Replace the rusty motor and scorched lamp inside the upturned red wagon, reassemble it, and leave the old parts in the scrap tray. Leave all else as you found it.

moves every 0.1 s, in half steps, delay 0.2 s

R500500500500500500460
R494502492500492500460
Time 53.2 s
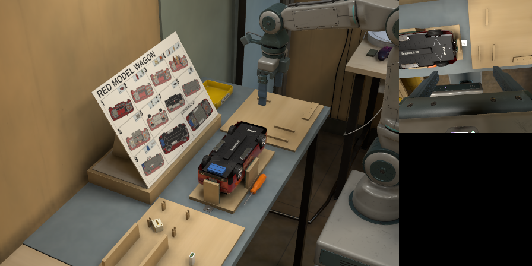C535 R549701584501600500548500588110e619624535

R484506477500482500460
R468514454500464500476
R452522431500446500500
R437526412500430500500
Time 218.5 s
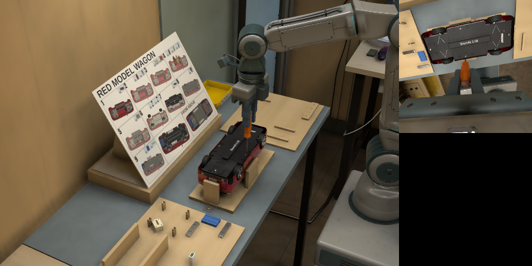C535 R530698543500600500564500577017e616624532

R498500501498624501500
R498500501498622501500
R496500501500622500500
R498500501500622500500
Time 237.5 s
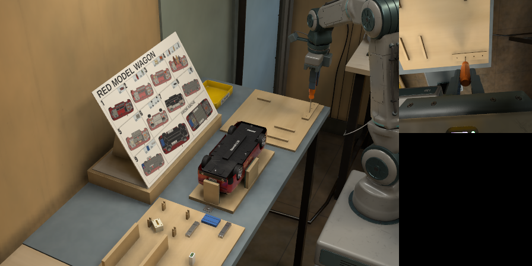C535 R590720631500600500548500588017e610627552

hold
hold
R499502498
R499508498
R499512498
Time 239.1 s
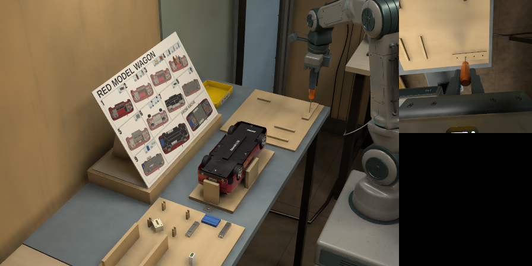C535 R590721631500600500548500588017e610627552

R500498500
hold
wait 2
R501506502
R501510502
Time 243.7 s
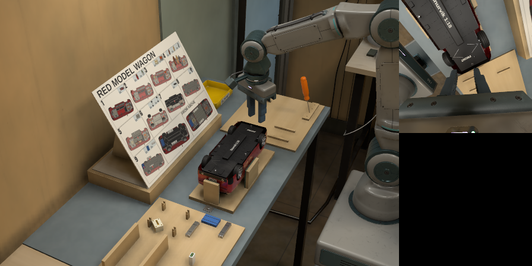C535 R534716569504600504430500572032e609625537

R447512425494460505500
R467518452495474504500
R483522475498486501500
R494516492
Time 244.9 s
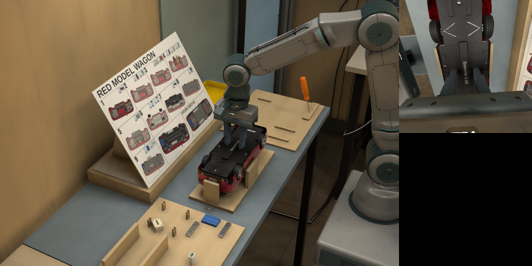C535 R522723552500600500412500547032e600627537

hold
hold
R500500500500500500468
hold
hold
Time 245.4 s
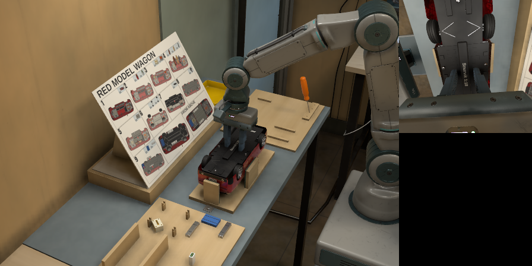C535 R522724552500600500412500547032e600627537

hold
hold
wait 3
R500494500
R500488500
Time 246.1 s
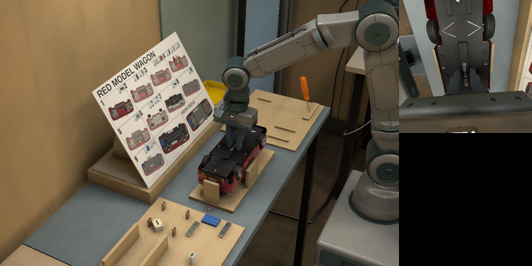C535 R522724552500600500412500547017e600627537

R500486500
R500488500
R500492500
hold
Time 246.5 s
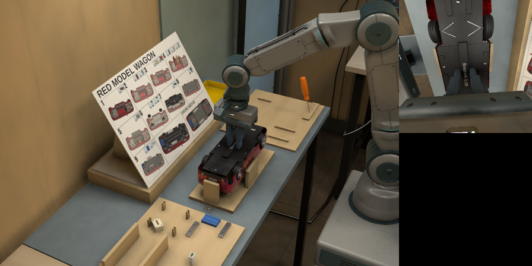C535 R522723552500600500412500547017e601627537

hold
hold
R504484505
R506468513
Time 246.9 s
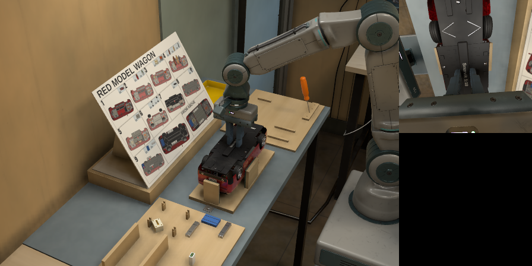C535 R522722552500600500412500547017e601627537

R510466538
R516478567
R526490599
R533496620
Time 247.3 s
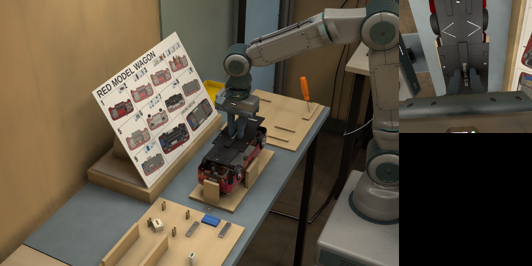C535 R524716560500600500412500547017e604626538

R534500632
R534500634
R535500636
R535500636
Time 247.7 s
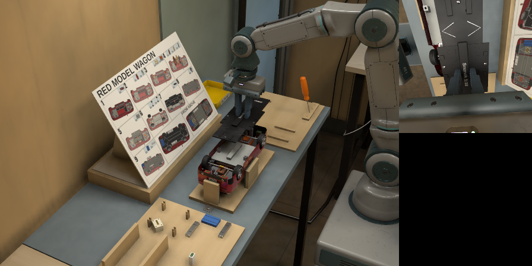C535 R531716586500600499412500547017e602627544

R537506635
R534516632503502500500
R530544620
R527574604
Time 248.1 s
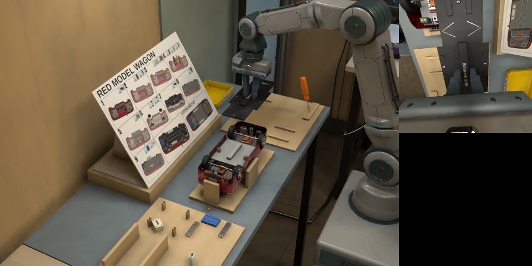C535 R538717615500600499412500547017e596631555

R520592582502500499500e458536560
R515594560e462536551
R508580535e472528538
R504560517e482520525
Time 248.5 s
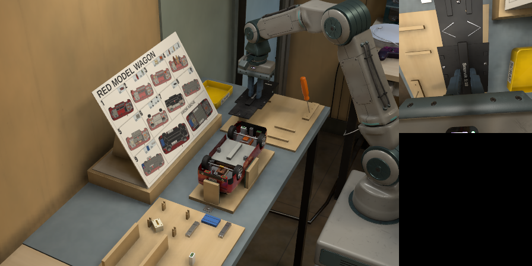C535 R543735633500600499412500547017e588638568

R501536504
R500522500
R499508498
R499504498500500500514
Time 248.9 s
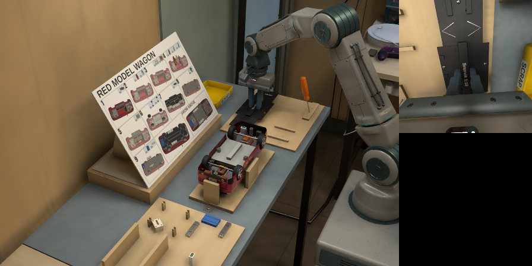C535 R544744636500600500412500547017e586641571

hold
hold
hold
hold
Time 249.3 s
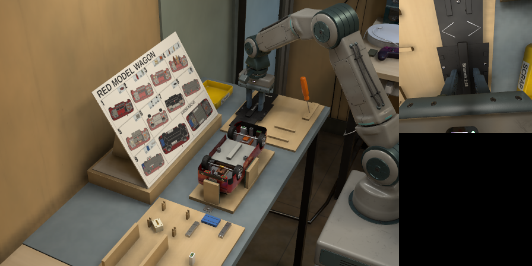C535 R543745635500600500412500547031e585641572

hold
R500484500
R499468496500500500487
R494460479500508500500
R487460459500518500500
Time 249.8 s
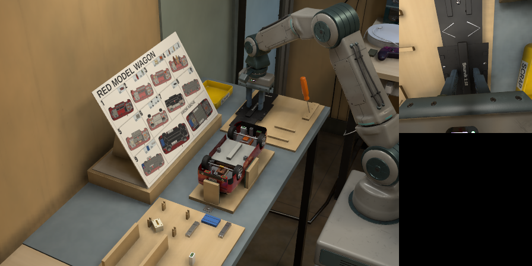C535 R543741635500600500412500547019e586640570

R479456432500530500500
R473448409500540500500
R468444394498546501500
R466444388498550501500
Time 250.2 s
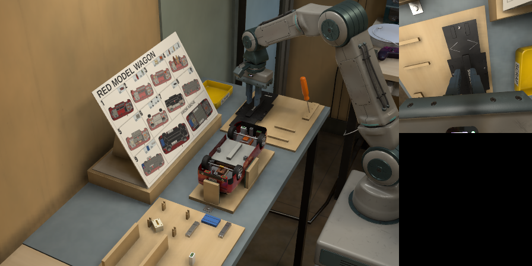C535 R539732622500600500423500564018e589635560

R465452384498552501500
R464460380500552500500
R463472378497554500500
R462482377497556500500
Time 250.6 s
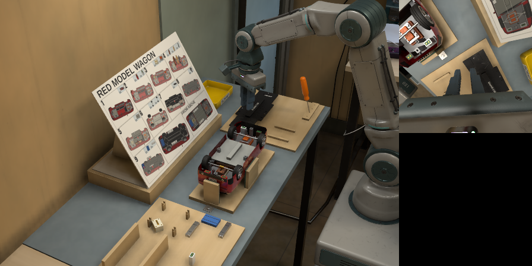C535 R532721598500600501452499588018e596629546

R461492375498556501500
R461498372498556501500
R462500374497556500500
R461500375497556500500
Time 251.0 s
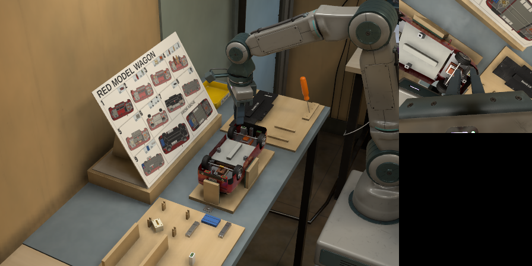C535 R524719571500600501491499600018e599627539

R462500377498556501500
R465500384498552501500
R470502403498544501500
R477506424500534500500
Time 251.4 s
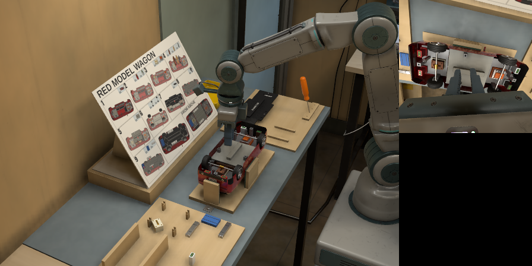C535 R516719545500600500530500595018e597628533

R486516454500522500500
R494522479497510500500
R498518494497504500500
hold
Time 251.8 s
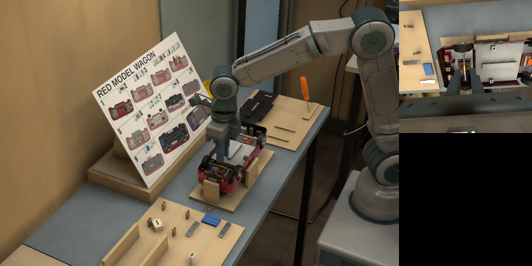C535 R513722534500600500546500589018e594629531

hold
hold
R500508503
R500516503
R501520502501500502500
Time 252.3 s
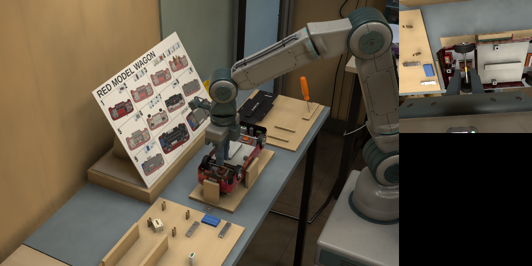C535 R512723534500600500547500588018e593629531

R500516500
R500514500
R500514500
R500510500
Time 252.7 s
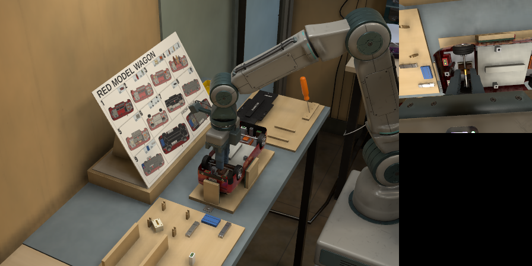C535 R512727534500600500547500588018e592629531

hold
R500500500
R500498500500500500482
hold
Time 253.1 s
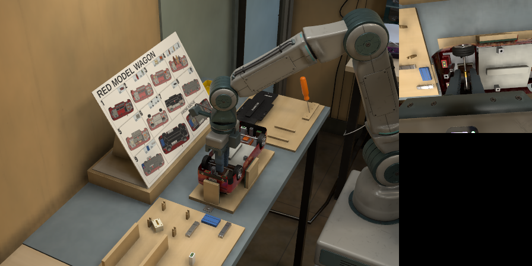C535 R512728534500600500547500588018e591629531

R500500500
hold
hold
hold
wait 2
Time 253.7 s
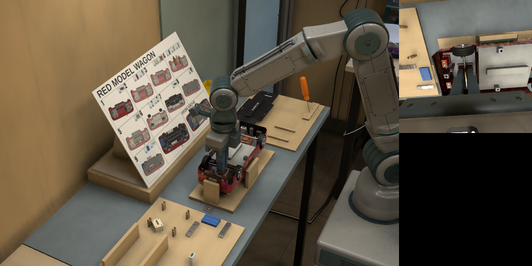C535 R513728534500600500547500588008e591629531

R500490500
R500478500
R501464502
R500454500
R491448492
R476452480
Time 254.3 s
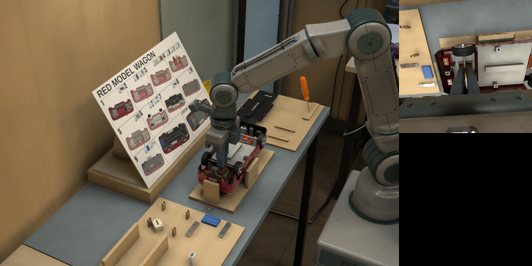C535 R513723534500600500547500588008e594628531

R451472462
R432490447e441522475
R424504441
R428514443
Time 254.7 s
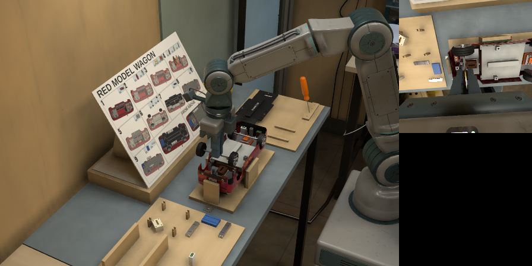C535 R505715529500600500547500588009e588631528

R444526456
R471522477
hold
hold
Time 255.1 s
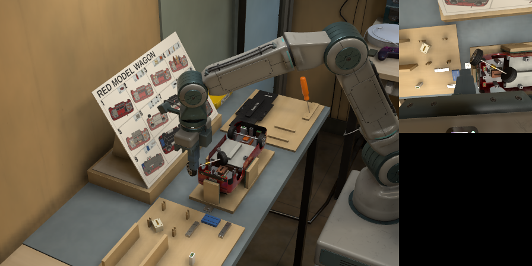C535 R492719518500600501547499588000e577636524

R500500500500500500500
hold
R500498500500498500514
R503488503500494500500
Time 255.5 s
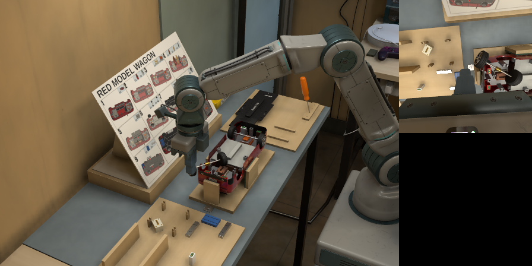C535 R492719518500600500547500588000e577636524

R508478509500484500500
R517480525500460500500
R527490537500436500500
R532498546502422499500
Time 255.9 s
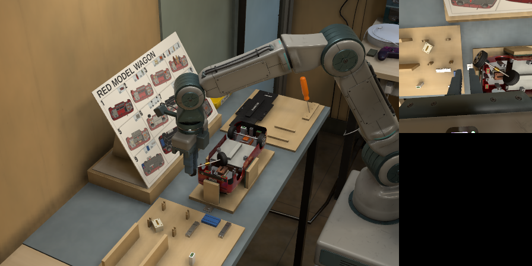C535 R493716519500600500539500592014e579635526

R533500548502416499500
R532504546500420497500
R530508540499430498500
R519516526500454500500
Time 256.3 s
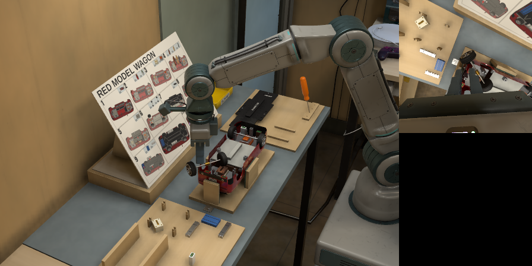C535 R499715527500600501490499600014e584633530

R510520512500478500500
R503516503502492499500
R501506502
hold
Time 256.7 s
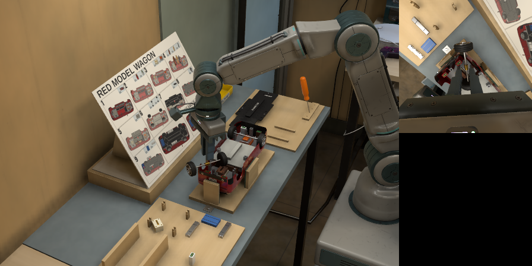C535 R503719533500600500455500589014e586631533

hold
R500510503498498504500
R500520503497496505500
R501522502497498505500
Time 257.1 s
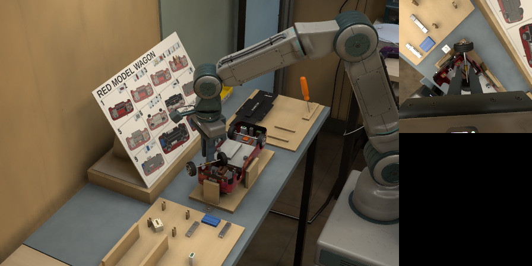C535 R503720533500600500454500589014e587631533

R500520500
R499516498
R499514498
R500508500500498500500
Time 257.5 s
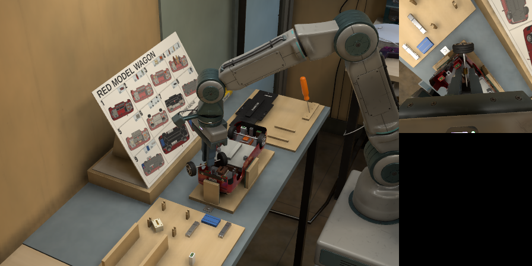C535 R503724534497600498454500589014e586631534

hold
hold
R500500500500500500486
hold
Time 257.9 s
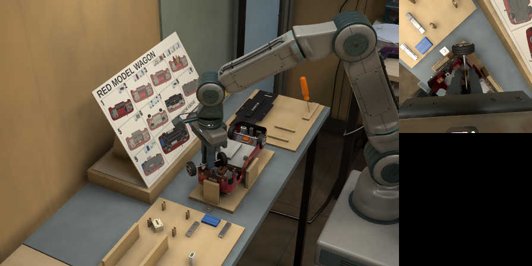C535 R503725534497600498453500588014e586632534

hold
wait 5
R500490500
R500478500
R500466500
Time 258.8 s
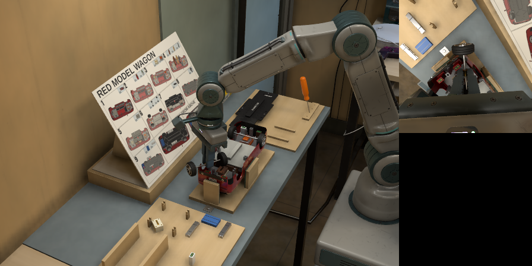C535 R503725534497600498453500588008e586631534

R499460498500504500500
R491460489500514500500
R480468475500528500500
R461482455499552498500
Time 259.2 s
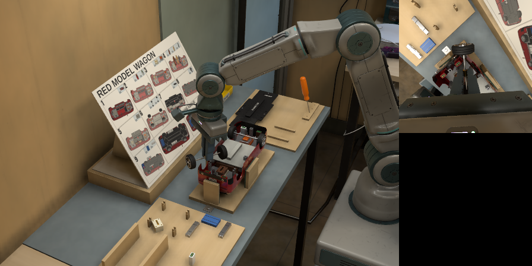C535 R502717533497600499457500590008e588631533

R447496440500572497500
R443508436500576497500
R448516439499570498500
R458534452497558500500
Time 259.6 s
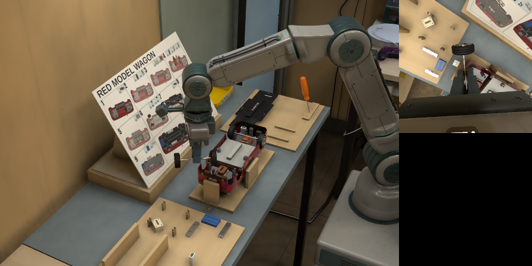C535 R492715522499600500501500600008e579635528

R467556462500546500500
R471572467500540500500
R473574470500536500500
R481560479498524501500
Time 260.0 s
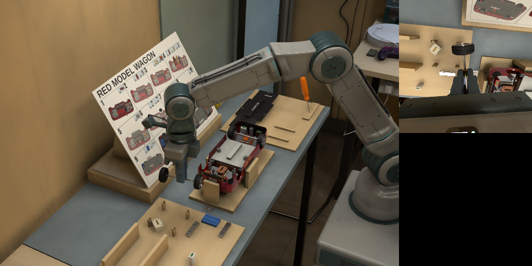C535 R485726513500600500537500593008e569642523

R492540491498510501500
R499520498
hold
hold
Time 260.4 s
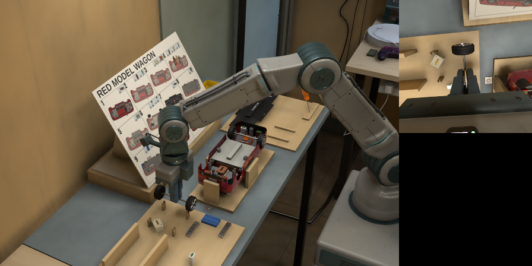C535 R482736510500600500547500588008e564645521

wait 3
R500502500
R502506499
R502510499
R500510500
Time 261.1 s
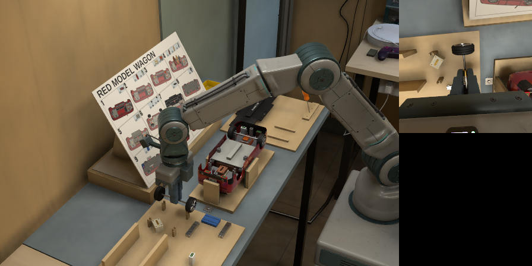C535 R482736510500600500547500588008e564645521

R500512500
R501512502
R502510499
R502510499
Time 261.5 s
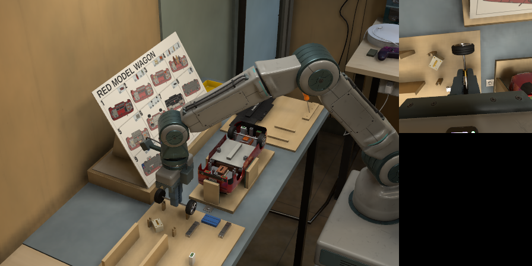C535 R482739510500600500547500588008e563646520

R502512499
R501512502
R501512502
R502512499
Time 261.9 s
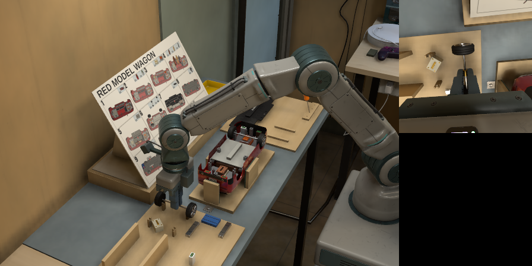C535 R482741510500600500547500588008e563647520

R502508499
hold
hold
R500500500502500499510
